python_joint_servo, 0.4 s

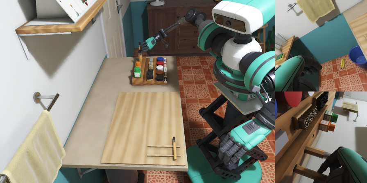R joints 44 104 -91 59 35 64 -11, 339 -748 116, 78 -40 -47, 46 89 1, 4, tips 15 33 124, 16 60 125, 7 45 63, -10 42 56, -22 42 51. L joints -8 53 59 134 75 -105 11, 334 418 263, 0 -1 -100, -100 2 0, 85, tips 15 3 125, 21 -97 125, 4 -97 125, -12 -97 122, -28 -98 106. Torso joints 240. Base. Camera 718 800 857, -17 -80 -58, -96 26 -8
right.servo_j([0.773, 1.815, -1.589, 1.027, 0.613, 1.123, -0.195])
right.gripper.move(0.004)
right.move_thumb(0.015, 0.033, 0.124)
right.move_index(0.016, 0.060, 0.125)
right.move_middle(0.007, 0.045, 0.063)
right.move_ring(-0.010, 0.042, 0.056)
right.move_little(-0.022, 0.042, 0.051)
left.servo_j([-0.134, 0.931, 1.022, 2.333, 1.317, -1.830, 0.184])
left.gripper.move(0.085)
left.move_thumb(0.015, 0.003, 0.125)
left.move_index(0.021, -0.097, 0.125)
left.move_middle(0.004, -0.097, 0.125)
left.move_ring(-0.012, -0.097, 0.122)
left.move_little(-0.028, -0.098, 0.106)
torso.move(0.240)
base.move(0.000, 0.000, 0.000)

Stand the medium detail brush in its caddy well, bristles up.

right.servo_j([0.772, 1.772, -1.622, 0.990, 0.644, 1.135, -0.223])
right.gripper.move(0.000)
right.move_thumb(0.016, 0.047, 0.120)
right.move_index(0.017, 0.047, 0.121)
right.move_middle(0.007, 0.044, 0.063)
left.move_index(0.021, -0.097, 0.126)
